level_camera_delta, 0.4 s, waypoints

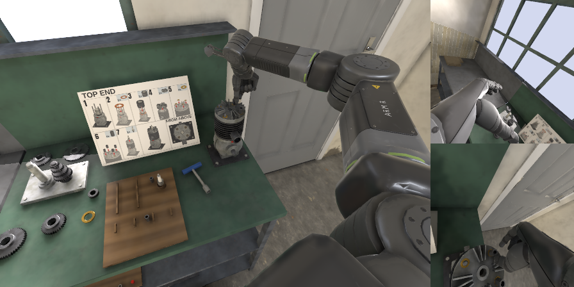R 86 420 653, -6 99 -11, 44 12 89, 9, tips 15 30 125, 15 63 125, 6 43 74, -10 41 66, -21 39 59. L -454 40 -33, 7 43 90, 100 3 -9, 96, tips 15 12 123, 21 -106 124, 4 -106 125, -13 -107 122, -28 -104 102. Base. Head -34 45. Camera 1473, 0 71 70, 100 0 0

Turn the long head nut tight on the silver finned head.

R475496482500500499499t501501500i500500501m500500500r500500500l500500500 L495502502500500500500 B500500500 E500500
